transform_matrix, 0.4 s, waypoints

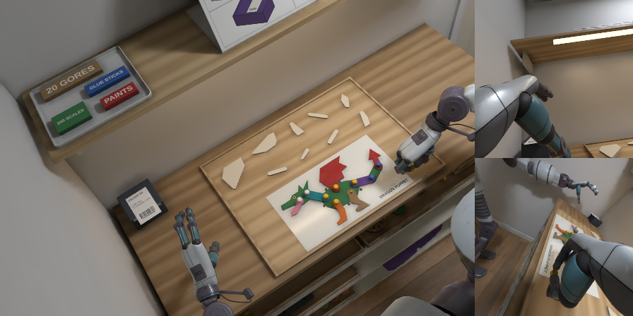R 409 -351 51, 1 -1 -100, 31 95 0, 3, tips 24 40 133, 27 72 136, 9 54 86. L 660 268 171, 74 -54 -40, -52 -9 -85, 119, tips 22 14 152, 30 -130 154, 6 -130 154. Base. Camera 26 432 1402, 50 -27 -83, -65 -74 -16
right matrix: -0.950 0.312 0.011 0.409 0.312 0.950 -0.007 -0.351 -0.013 -0.003 -1.000 0.051; gripper: 0.003; thumb: 0.024 0.040 0.133; index: 0.027 0.072 0.136; middle: 0.009 0.054 0.086
left matrix: -0.421 -0.523 0.741 0.660 -0.837 -0.092 -0.540 0.268 0.351 -0.847 -0.399 0.171; gripper: 0.119; thumb: 0.022 0.014 0.152; index: 0.030 -0.130 0.154; middle: 0.006 -0.130 0.154
base: 0.000 0.000 0.000

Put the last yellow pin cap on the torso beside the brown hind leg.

right matrix: -0.898 0.440 0.013 0.470 0.440 0.898 0.003 -0.228 -0.010 0.009 -1.000 0.054; gripper: 0.000; thumb: 0.025 0.043 0.132; index: 0.027 0.070 0.135; middle: 0.008 0.054 0.086
left matrix: -0.420 -0.524 0.740 0.661 -0.837 -0.092 -0.540 0.268 0.351 -0.847 -0.400 0.170
